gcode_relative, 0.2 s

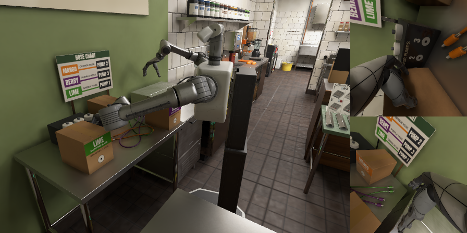R 568 -382 341, 0 1 -100, 100 0 0, 104, tips 9 -10 133, 25 112 135, 7 113 135, -11 113 131. L 681 218 121, 13 69 -71, -98 17 -1, 46, tips 12 -8 134, 18 -94 136, 7 -47 80, -11 -43 71. Base. Camera -65 1114 709, 26 -88 -41, -96 -29 2

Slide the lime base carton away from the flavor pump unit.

T1 G91 G1 X0.8 Y1.5 Z0.1
T2 G91 G1 X6.6 Y19.4 Z-0.8 A-0.5 B0.3 C2.5 S45.7
M100 (base) 0.1 -0.1 0.0
